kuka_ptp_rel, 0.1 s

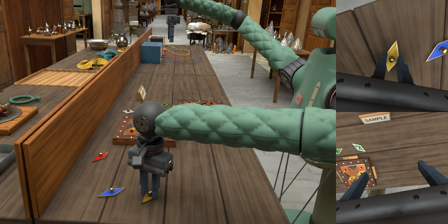R joints 145 61 -124 99 -64 102 -147, 686 -469 1131, 0 0 -100, 0 -100 0, 110. L joints 114 60 -118 95 -79 83 -93, 800 468 838, 0 0 -100, 83 -56 0, 22. Torso joints 450. Base. Camera 812 1147 1318, -7 -93 -35, -100 7 3

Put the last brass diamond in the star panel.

L: PTP_REL {A1 -0.05, A2 -0.14, A3 0.03, A4 -0.21, A5 0.06, A6 0.06, A7 -0.10}
L: GRIP(0.2)
